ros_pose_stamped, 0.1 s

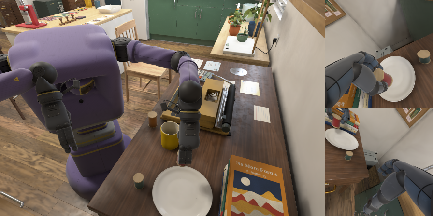R 534 -35 943, 0 0 -100, 100 0 0, 83, tips 17 -11 104, 26 92 107, 7 92 107. L 710 277 891, 0 -2 -100, -92 40 0, 28, tips 17 -17 105, 26 -61 106, 7 -61 106. Camera 1016 72 1372, -72 32 -62, 41 91 0
right_pose: {position: {x: 0.5342, y: -0.0350, z: 0.9426}, orientation: {x: 0.707, y: 0.707, z: -0.002, w: 0.000}}
right_gripper: {position: 0.0826}
right_thumb: {thumb_x: 0.0167, thumb_y: -0.0108, thumb_z: 0.1042}
right_index: {index_x: 0.0263, index_y: 0.0917, index_z: 0.1066}
right_middle: {middle_x: 0.0072, middle_y: 0.0917, middle_z: 0.1066}
left_pose: {position: {x: 0.7103, y: 0.2775, z: 0.8909}, orientation: {x: 0.550, y: -0.835, z: 0.006, w: 0.005}}
left_gripper: {position: 0.0284}
left_thumb: {thumb_x: 0.0170, thumb_y: -0.0170, thumb_z: 0.1055}
left_index: {index_x: 0.0263, index_y: -0.0610, index_z: 0.1064}
left_middle: {middle_x: 0.0072, middle_y: -0.0610, middle_z: 0.1064}

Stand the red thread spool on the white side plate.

right_pose: {position: {x: 0.5344, y: -0.0350, z: 0.9426}, orientation: {x: 0.707, y: 0.707, z: -0.001, w: 0.000}}
left_pose: {position: {x: 0.7477, y: 0.2853, z: 0.8625}, orientation: {x: 0.561, y: -0.827, z: 0.005, w: 0.002}}
left_gripper: {position: 0.0138}
left_thumb: {thumb_x: 0.0179, thumb_y: -0.0276, thumb_z: 0.1036}
left_index: {index_x: 0.0263, index_y: -0.0533, index_z: 0.1044}
left_middle: {middle_x: 0.0072, middle_y: -0.0573, middle_z: 0.1054}
